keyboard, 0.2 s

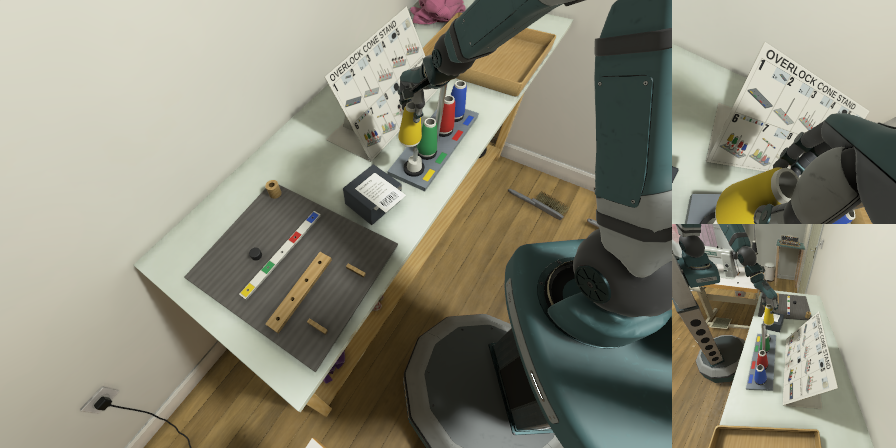R 116 595 701, 0 100 0, -33 0 94, 35, tips 15 20 125, 21 71 125, 3 70 126. Base. Camera 1636, -10 83 54, 99 11 0

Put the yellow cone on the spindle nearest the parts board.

> d13 f20 w6 e1 x15
